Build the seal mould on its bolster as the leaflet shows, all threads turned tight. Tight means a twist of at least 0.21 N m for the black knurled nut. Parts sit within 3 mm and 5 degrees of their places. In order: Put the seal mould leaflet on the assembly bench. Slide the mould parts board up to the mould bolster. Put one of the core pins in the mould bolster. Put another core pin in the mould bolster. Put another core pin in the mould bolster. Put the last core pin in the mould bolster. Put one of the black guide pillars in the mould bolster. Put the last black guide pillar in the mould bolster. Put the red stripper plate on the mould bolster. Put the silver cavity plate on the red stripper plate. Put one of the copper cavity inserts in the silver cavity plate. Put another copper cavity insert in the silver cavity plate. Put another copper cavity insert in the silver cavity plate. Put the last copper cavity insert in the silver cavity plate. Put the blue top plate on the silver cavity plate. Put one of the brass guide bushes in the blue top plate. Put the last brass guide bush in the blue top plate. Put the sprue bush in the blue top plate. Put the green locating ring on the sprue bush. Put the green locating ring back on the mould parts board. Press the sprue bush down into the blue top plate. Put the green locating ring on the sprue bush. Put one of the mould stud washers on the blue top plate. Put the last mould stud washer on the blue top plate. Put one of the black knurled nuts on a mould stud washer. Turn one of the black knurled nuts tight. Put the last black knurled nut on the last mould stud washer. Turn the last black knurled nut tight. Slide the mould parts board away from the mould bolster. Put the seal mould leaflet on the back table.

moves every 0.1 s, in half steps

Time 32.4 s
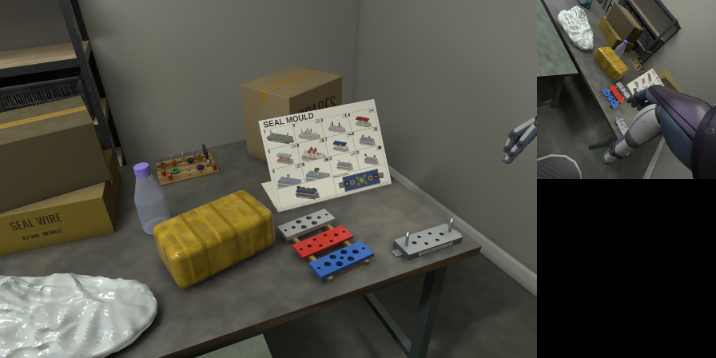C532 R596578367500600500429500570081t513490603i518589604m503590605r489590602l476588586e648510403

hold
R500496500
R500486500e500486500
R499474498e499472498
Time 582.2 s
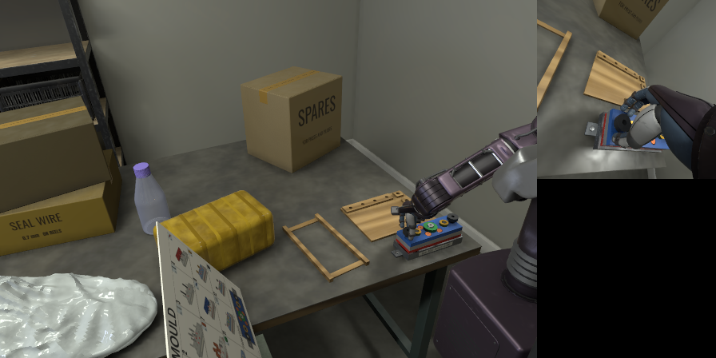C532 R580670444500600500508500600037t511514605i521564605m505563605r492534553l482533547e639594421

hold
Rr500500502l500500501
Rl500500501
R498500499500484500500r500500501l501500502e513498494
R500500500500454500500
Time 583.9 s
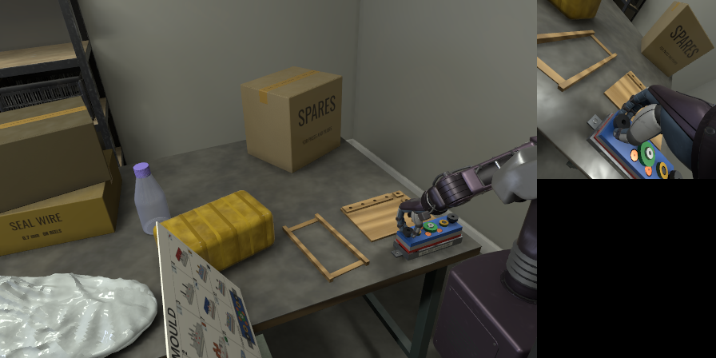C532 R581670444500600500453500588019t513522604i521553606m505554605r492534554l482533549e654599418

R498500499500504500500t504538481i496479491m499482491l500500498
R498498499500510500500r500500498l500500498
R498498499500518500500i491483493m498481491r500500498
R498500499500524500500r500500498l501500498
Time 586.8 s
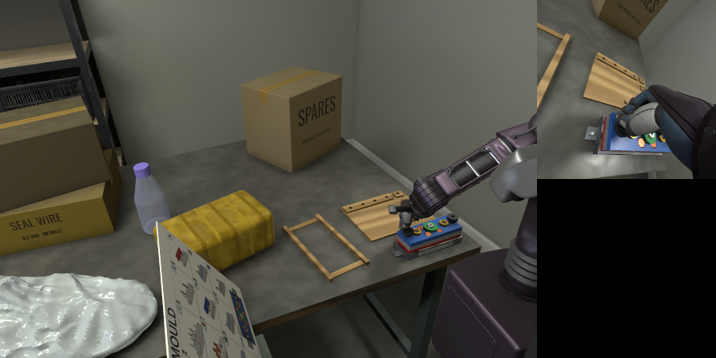C532 R580670446500600501509499600000t524543599i518547606m505550606r492536547l482535543e638593421

Ri499488495
R504502489m500489495
R499498496
R495496503t494502500i498489496
R494490500t493499501i499493497m499492496r500499501l500500501
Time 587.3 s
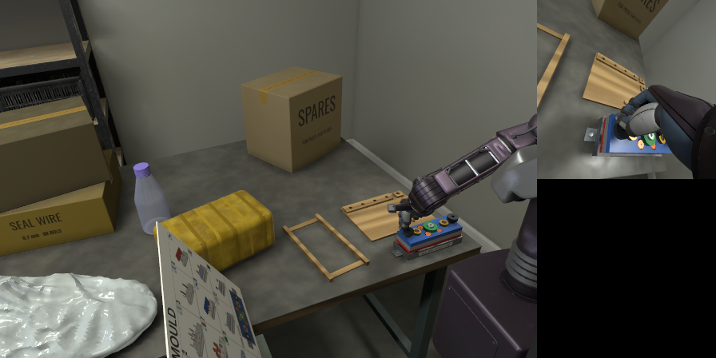C532 R579669447500600500509500600000t523541600i520545605m506549605r492536547l482535543e637594421

R494486498t491491503i500502499m499500499r500497503l500499502
R497482497t490485504i500508500m500505500r500498507l501498506e501486492
R497482495t491485504i500508501m500507501l500499504e499480489
R499484497t494485503i500509501m500509501r500500504e501480490
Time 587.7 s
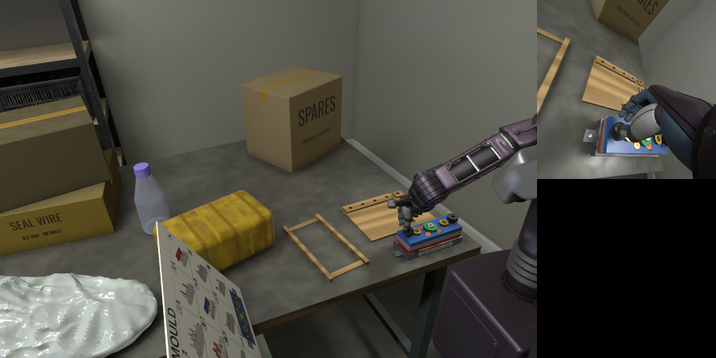C532 R579666446500600500508500600014t514527604i520553606m505553605r492534554l482534548e637591420

R499488497t498492501r500500502l500500501
R498492499t500493500i500507500m500506500l500500501
R498494499t500497500i500504500m500503500r500500501
Rt500495500i500505500m500505500l500500501
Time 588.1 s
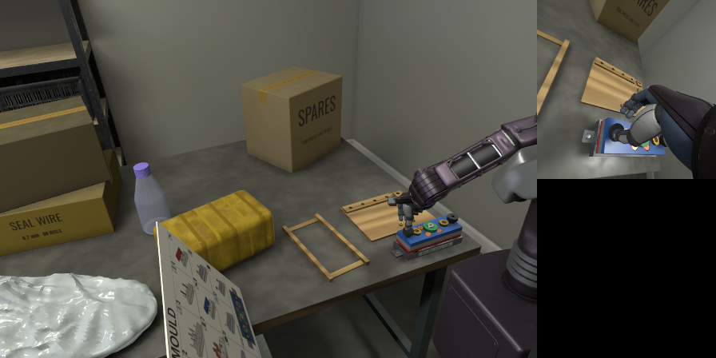C532 R579664447500600500508500600028t513519605i520560606m505560606r492534555l482534549e637589419

Rl501499501
hold
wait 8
Rt500499500i500502500m500499499
Rt500493501i499508501m499492496
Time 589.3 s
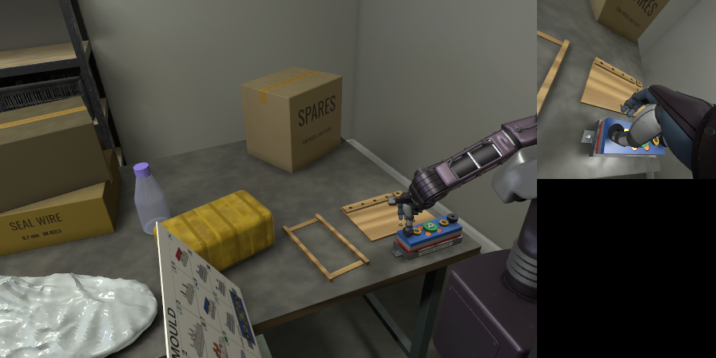C532 R579664447500600500508500600035t512515605i520564606m505562605r492534555l482533550e637589419

Rt500484501i496517501m499481483
Rt500478499i495522498m500476468
Rt500481498i494517497m501483464
Rm501493478
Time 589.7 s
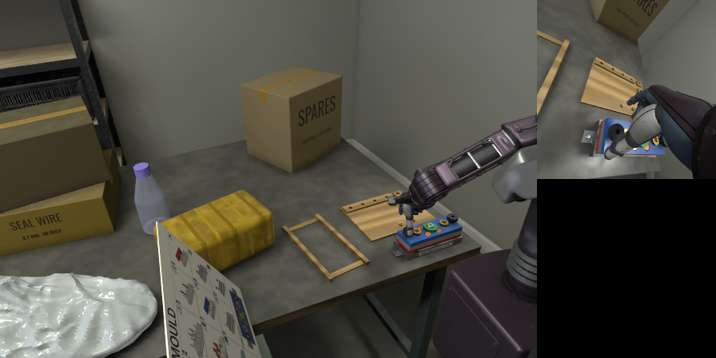C532 R579664447500600500508500600057t512492604i514587604m505537569r492534555l482533550e637589419

Rm500499490
Rm500500496
hold
R502492501
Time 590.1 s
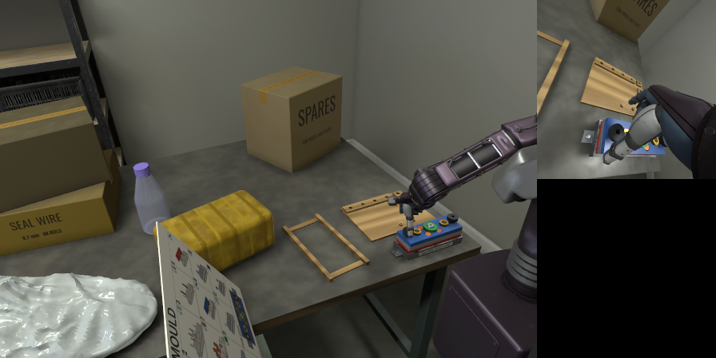C532 R579664447501600500508500600060t512490603i513589604m505537563r492534555l482533550e637589419

R508476503501502503500
R528474516501504509500
R560486535503508516500
R584504551505510523500t500501500i500499500e605536476
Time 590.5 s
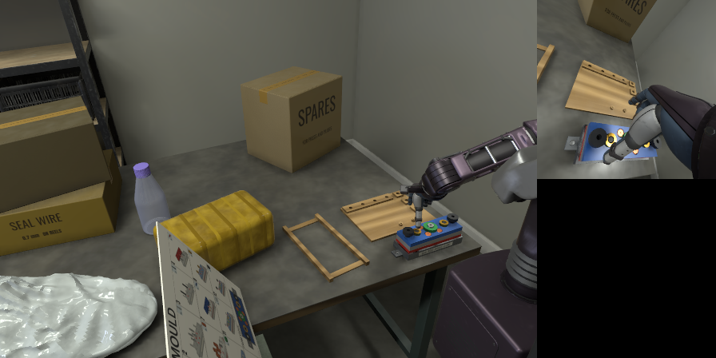C532 R587661452492600502512499599060t512490603i513589604m505537563r492534555l482533550e647590416

R591510556506510525500e615556471
R592510554507510523500t500501501i500499501e616582467
R594510554507510523500e606586460
R593510556507512523500t500502501i500498501e587570453
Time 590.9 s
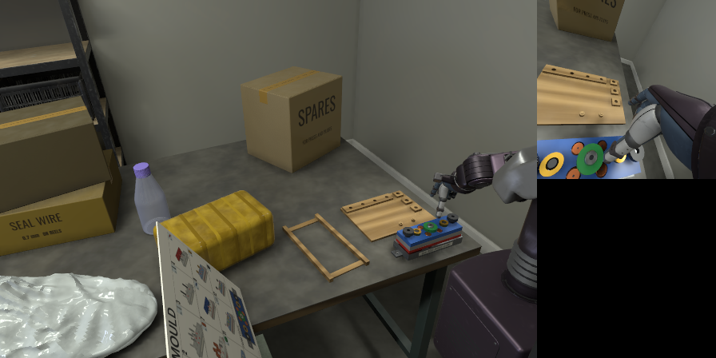C532 R607663464475597507520498598058t512491604i513586605m505537563r492534555l482533550e670605409

R591510556507512523500e571558452
R591510556507512523500e558554454
R593510556507512523500e546544458
R591510556507512523500t500504501i500495501
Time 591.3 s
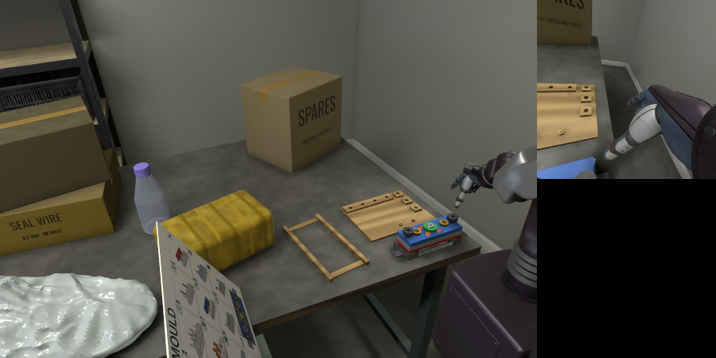C532 R625665476460590514528498596056t512493604i513585605m505537563r492534555l482533550e683616400

R592510554507510523500t500516503i500483503m500500498r500501498l500500499
R588510553505510523500t500507502i500493502m500500499r500501500l500500501
R581510548505510523500t500497499i500505499m500500501l500500501
R564508541504508518500m500500501r500500501
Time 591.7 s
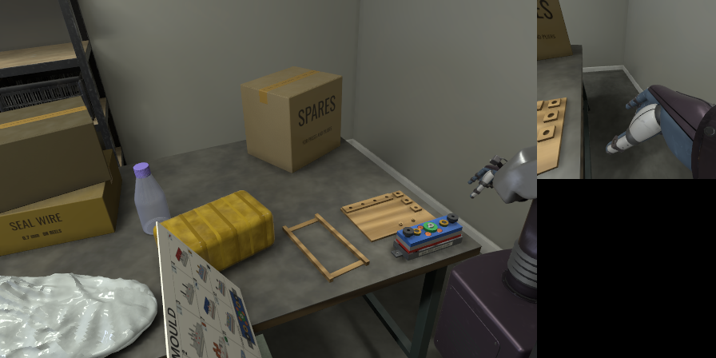C532 R643667487446582520535500594047t512499606i513580606m505537562r492534555l482533550e686621396

R542504527503506509500
R521500513503504505500
hold
hold
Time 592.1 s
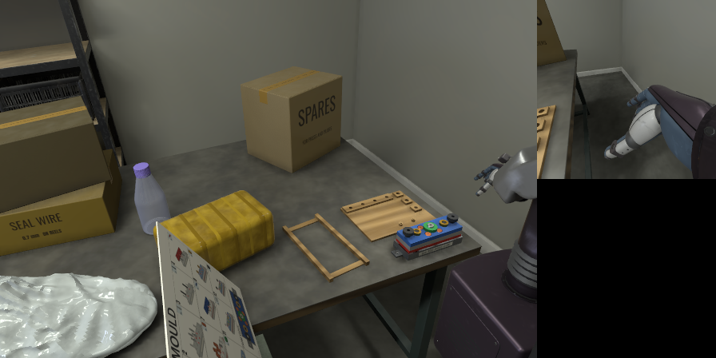C532 R647668490444580522537500593053t512495605i513584605m505537562r492534556l482533550e687622396

hold
hold
hold
B498496506
B495488517
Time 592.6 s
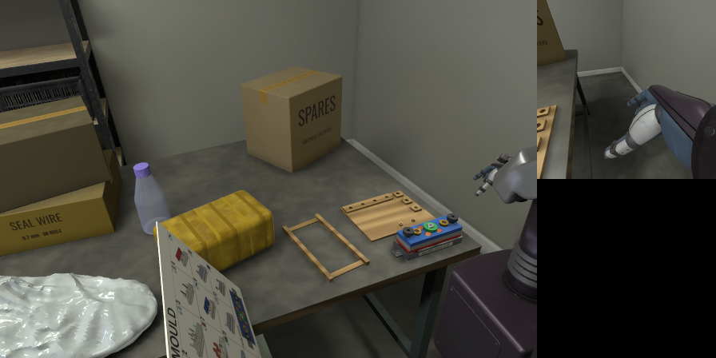C532 R646668490444580521536500593053t512495605i513584605m505537562r492534556l482533550e687622396

B491479530
B488471541
B485464551
B483458560
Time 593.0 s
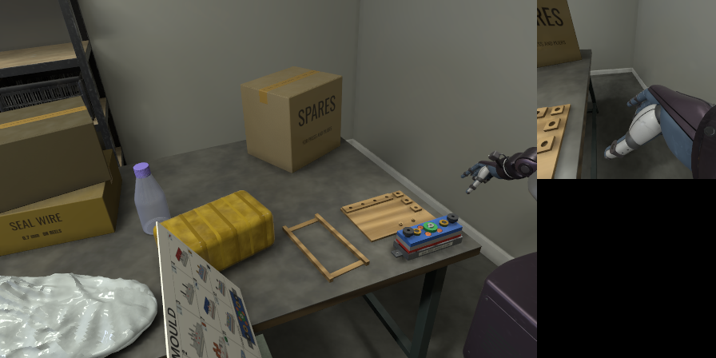C532 R639668495441580514523500597053t512495605i513584605m505537562r492534556l482533550e691622405

B482453568
B481449572
B480446577
R500500500 B479446577
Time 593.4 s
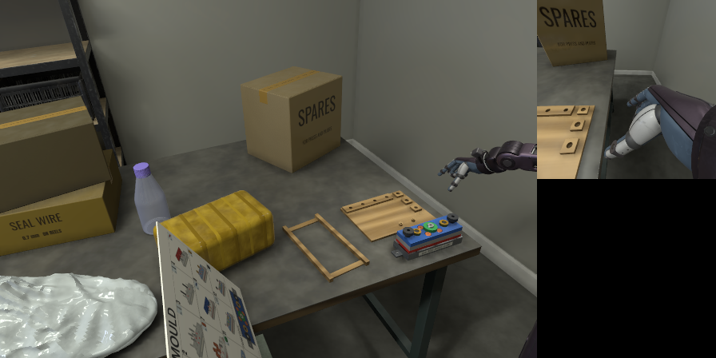C532 R624668499440580500501500600053t512495605i513584605m505537562r492534556l482533550e695622424

B480447576
B481448574
B482451570
B482455564
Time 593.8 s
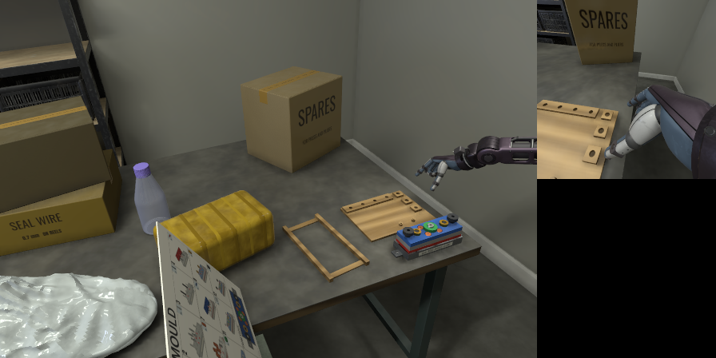C532 R610668501441580487479500598053t512495605i513584605m505537562r492534556l482533550e695622443

B484462555
B487468545
B490476535
B494485522
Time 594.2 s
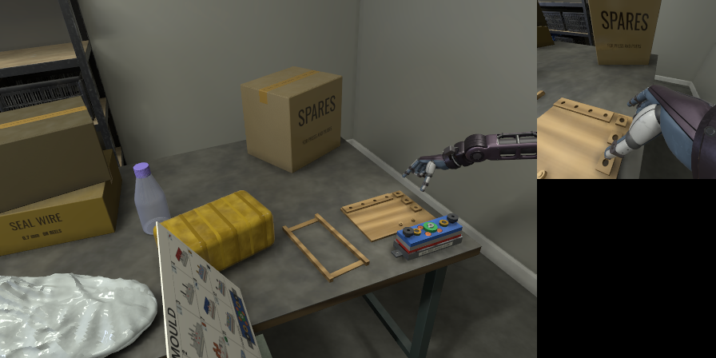C532 R602668501443580480467500594053t512495605i513584605m505537562r492534556l482533550e693622454

B497493511
hold
hold
hold
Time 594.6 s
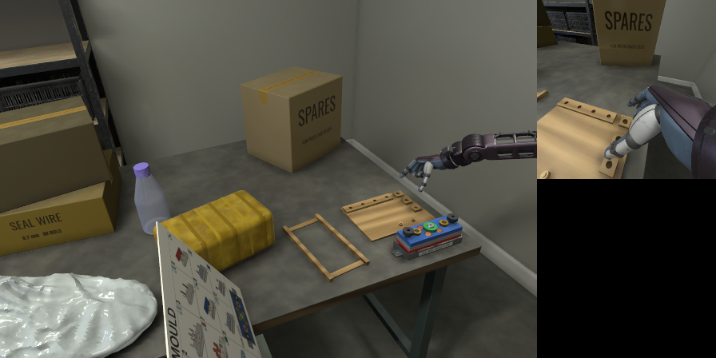C532 R600668500443580479466500594053t512495605i513584605m505537562r492534556l482533550e692622456

hold
R498516497
R495534496
R493548495499498498500
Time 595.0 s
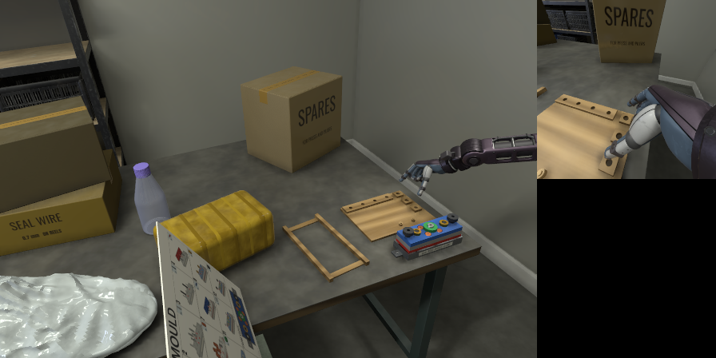C532 R600672500443580479466500594053t512495605i513584605m505537562r492534556l482533550e691623456

R493548495
R494542497
R495534496
R498524497
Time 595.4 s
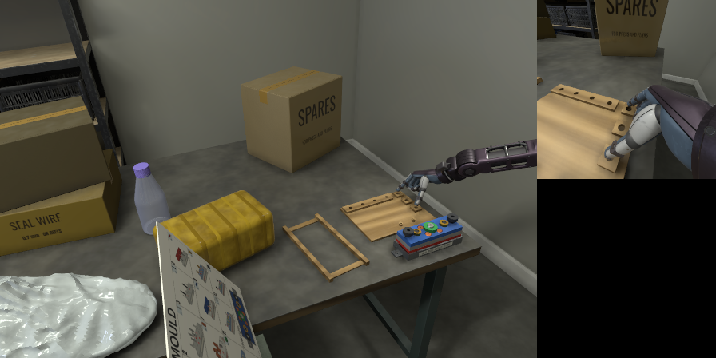C532 R599681500444580478465501594053t512495605i513584605m505537562r492534556l482533550e689625457

R498518497500498500500
R501514497
R501514497
Ri499499500
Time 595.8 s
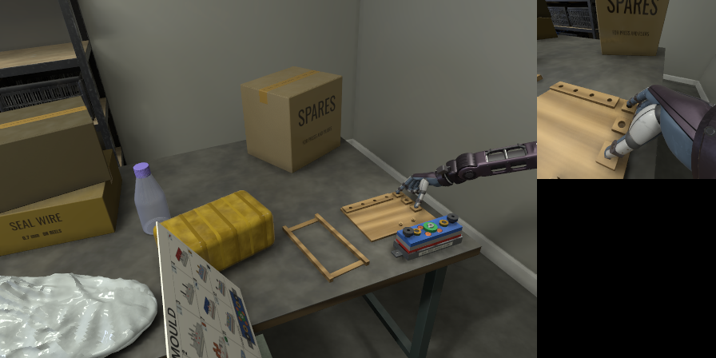C532 R599683500443580479464500593053t513495605i514585605m505537562r492534556l482533550e688626457

R499512498
hold
Ri498498500
Ri497498500
R498512497
Ri496498500
Ri496497500
hold
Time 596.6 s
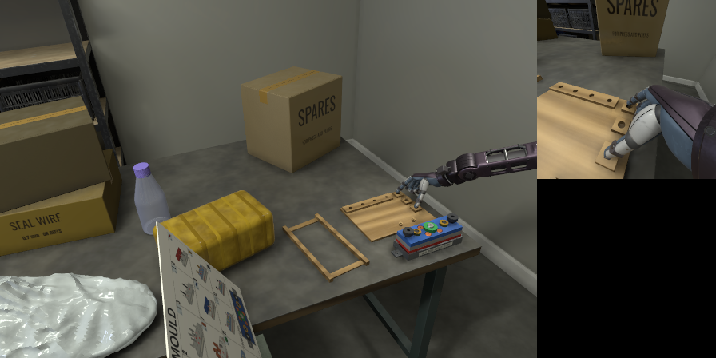C532 R599682500443579479464499593054t513494604i514585605m505537562r492534556l482533550e688627457

R498512497494500497500t500505501i498493501
R498510497493500495500t500514502i499485502m500500498r500500498l500500498
R499510494492500493500t500519501i499480502m500500497
R499510494493500495500t500515501i500482502r500500497
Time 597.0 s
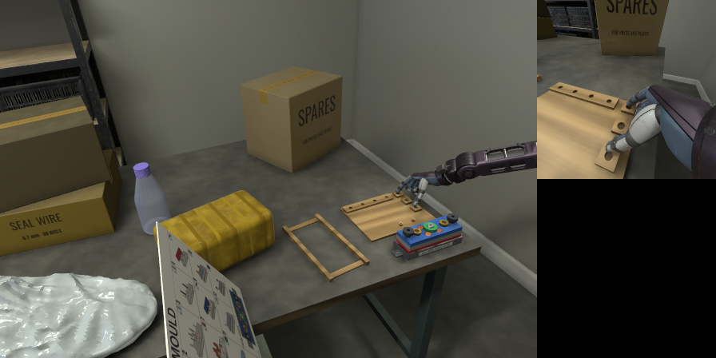C532 R599682500443579478464501593046t514501606i514583605m505537561r492534555l482533549e688626457

Rt500512500i499481502m500500497l501500498
Rt499492498i499504499m500500503r500500502l500500501
Rt499491498i498505498r500500502
Rt498490498i498505498
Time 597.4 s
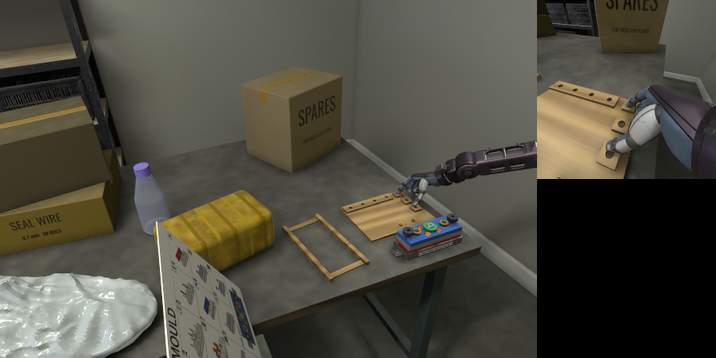C532 R599683500444580476465503593046t515500605i513581605m505536562r492534554l482533549e687626457

Rt497492498i498503499m500500501r500500501l500500501
Rt497493499i500503500
R498500497502500499500
R498500497503500501500
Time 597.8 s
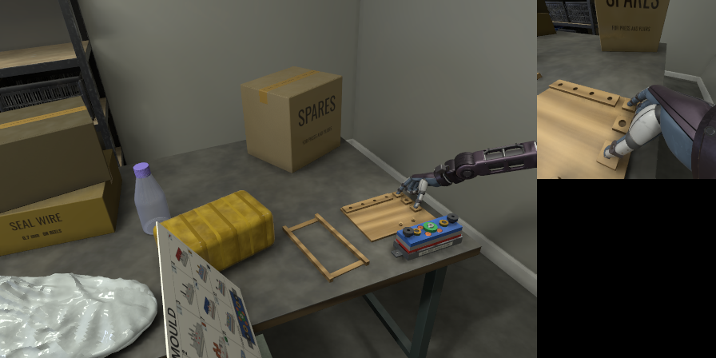C532 R599683499445580476464504593053t513495604i512583605m505537563r492534555l482533550e687626458

hold
R501504497
Rt497495498
hold
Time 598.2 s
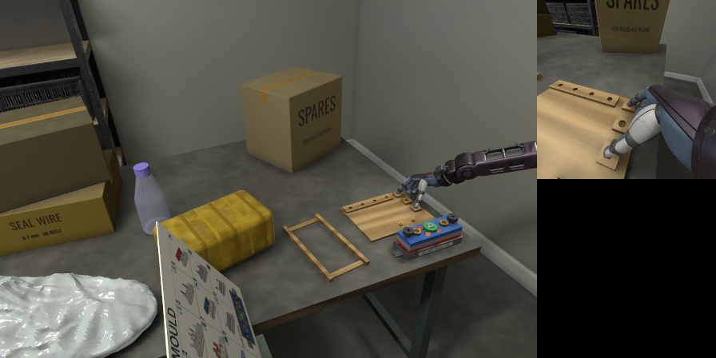C532 R598683500444580476464503593052t514495605i513583605m505537563r492534555l482533550e687626457

hold
R499504503502502499500
R498506513503504501500
R495506528503508501500
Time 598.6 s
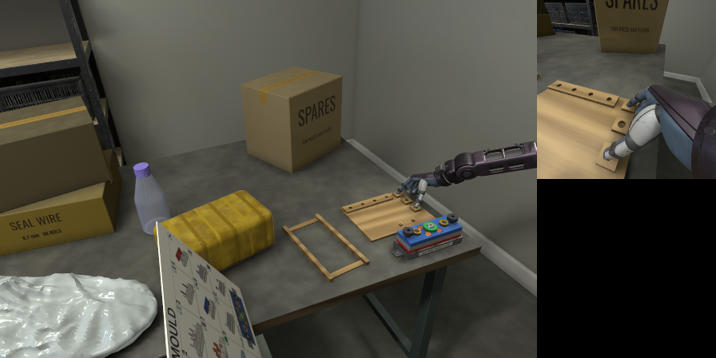C532 R598683500444580477465503594053t513493604i513581606m505537563r492534555l482533550e687626458

R493506543502510499500i499506499
R488504555502514499500t497501500i499509498
R485504562502516499500t497502500i499510497
R479504563502518499500t497503501i498511497
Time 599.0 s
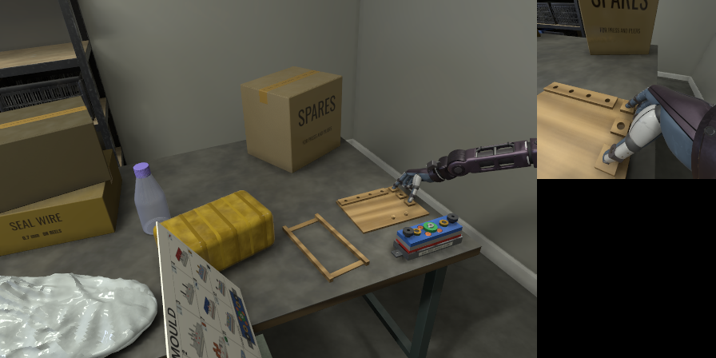C532 R596684510442580482473502596055t513490603i514578607m505537563r492534555l482533550e680627459

R473504562502520499500t497504501i498512496
R463504556502522499500t497505501i498513496
R456506551502522499500t499507502i499509498
R445506541503522501500t500516503i500494501m500500498r500500499l500500499
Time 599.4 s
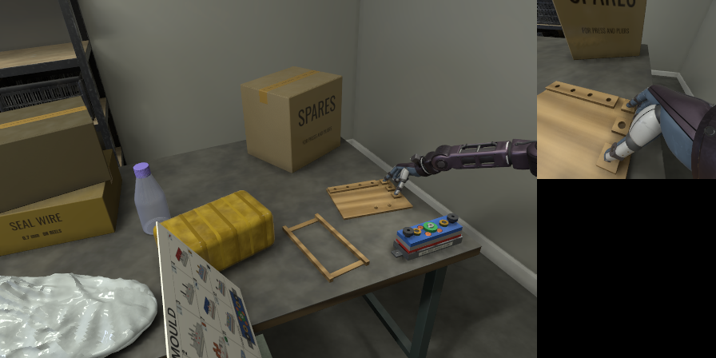C532 R591683520441580488484503599054t512492604i512580606m505537563r492534555l482533550e666630459

R439506531504524500500t502526503i501482502m500500497r500500497l501500498
R434506517503522498500t502527502i501481502
R433508509503520498500t502527502m500500497l501500498
R440508500503516501500t502534500i501475500r500500498l500500498
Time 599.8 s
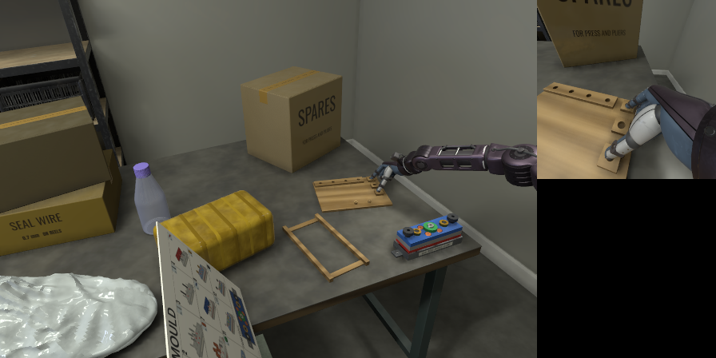C532 R578683526440580497499503600050t512495605i514577607m505537559r492534553l483533548e650633456

R450508494503512501500t501530501i500477500m500500497r500500498
R461510493502510499500t501525501i500482501r500500498l500500498
R468514493503508498500t501523500i500483500m500500497r500500498
R477518497
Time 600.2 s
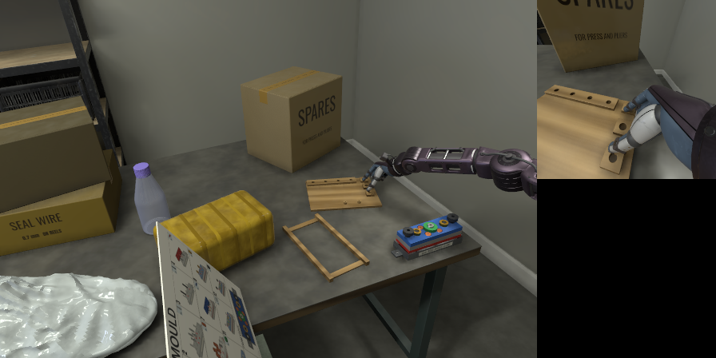C532 R571682525439579502506502600038t510502606i514570608m505537556r492534550l482533546e642634453

Rt503522499i500486499m500500498r500501498l500501498
Rt503520500i500487500m500501498
Rt503517500i500490500
Rt503513501i500494500r499501499l500501499
Rt503512501i500496500
Rt503511501m500500499
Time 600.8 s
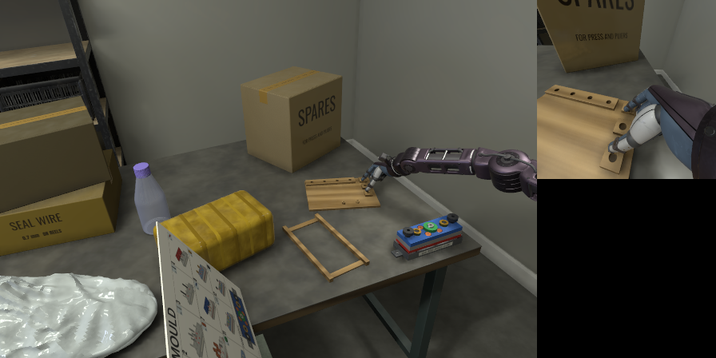C532 R571682525439579502506502600039t510503606i514571608m505538553r492535548l482534543e641634453

R487518498t502509501i499498500r500501499
Rt502508501i499499500
R490514499t502504500i499503499
R496504498t502501500i499506499
R499500498t503499500i499507499m500500501r500500501
R500496500502500499500t502497500i499507499m500500502r500499502l500500501
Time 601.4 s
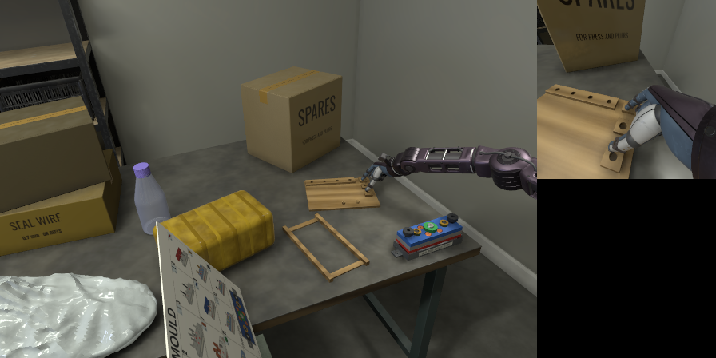C532 R571682525440580502506502600041t511503606i513576607m505538553r492536547l482535543e643632454

R501496497502496499500t502497500m500499503l500499502
R501494497503494501500t501497499m500499504r500499503l501499503
R502494496503494501500t501494499i500504499m500500505r500499504l500499504
R503494498503494501500t500495499i500504499m500500505l500499503
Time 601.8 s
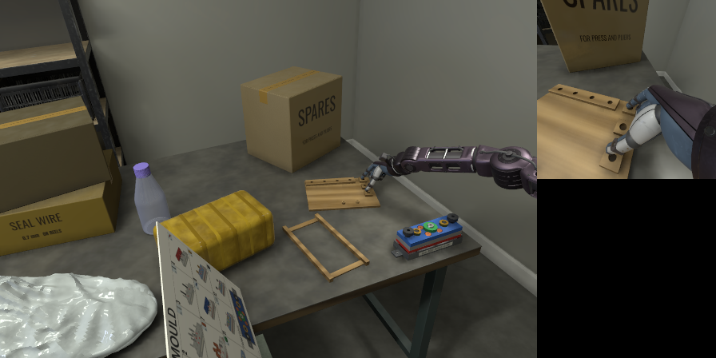C532 R571681524440580501502501600048t513499605i513580606m505537557r492535551l482534546e644632454

Rm500500505
R501498497502498499500r500500502l500500501
Rl501500501
Rr500500502l501500501
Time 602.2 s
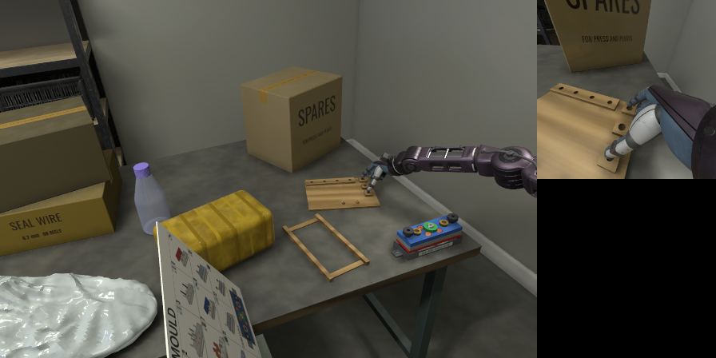C532 R571681525440580500500500600052t512495605i513583606m505537562r492534554l482533549e644632454

Rl501500501
Rl500500501
Rl500500501
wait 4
R501496495
hold
hold
